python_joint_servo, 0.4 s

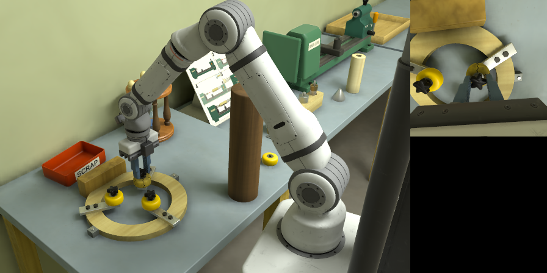R joints 2 32 107 0 41 -169, 575 -19 78, 0 0 -100, -23 -97 0, 30. Torso joints 582. Base. Camera -84 821 837, 40 -75 -52, -88 -47 0
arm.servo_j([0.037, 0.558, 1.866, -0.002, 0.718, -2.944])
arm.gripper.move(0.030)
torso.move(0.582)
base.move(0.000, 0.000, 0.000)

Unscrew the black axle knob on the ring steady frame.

arm.servo_j([0.038, 0.556, 1.870, 0.002, 0.714, -2.423])
arm.gripper.move(0.043)
